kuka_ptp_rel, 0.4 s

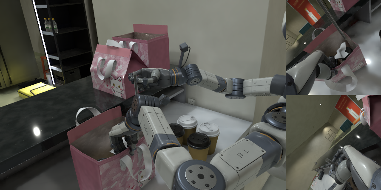R joints 70 5 -59 93 -151 34 -54, 481 229 406, -6 100 3, 100 6 -1, 0, tips 18 35 106, 19 56 108, 7 45 64, -10 42 57, -21 41 52. L joints 94 83 -84 116 75 -69 35, 441 312 204, -1 0 -100, -100 0 1, 0, tips 14 -38 125, 22 -48 125, 4 -48 127, -12 -47 122, -28 -49 109. Torso joints 549. Camera -41 711 672, 65 -64 -41, -73 -68 -8

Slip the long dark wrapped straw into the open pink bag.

R: PTP_REL {A1 -3.76, A2 0.43, A3 -0.45, A4 1.07, A5 -3.01, A6 -1.35, A7 -0.04}
R: GRIP(0.0)
